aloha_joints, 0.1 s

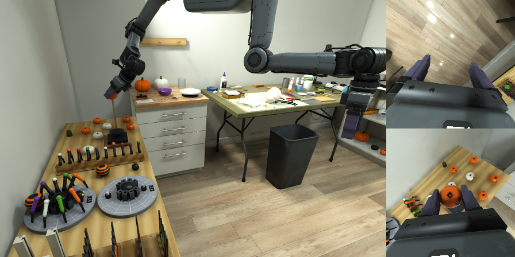R joints 12 43 -54 104 -21 -101 -37, 378 -344 1003, 24 -68 -70, -94 -33 0, 52. L joints 9 -2 89 102 -41 -99 -145, 160 620 1023, 6 5 -100, 99 -10 6, 94. Torso joints 766. Base. Camera 947 604 1297, -72 -55 -42, -62 79 2
[0.165, -0.030, 1.557, 1.774, -0.708, -1.732, -2.536, 1.00, 0.209, 0.757, -0.944, 1.810, -0.364, -1.763, -0.651, 0.55, 0.766, 0.000, 0.000, 0.000]

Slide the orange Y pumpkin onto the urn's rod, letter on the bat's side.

[0.166, -0.029, 1.558, 1.774, -0.708, -1.732, -2.537, 1.00, 0.232, 0.749, -0.989, 1.764, -0.367, -1.735, -0.620, 0.50, 0.766, 0.000, 0.000, 0.000]
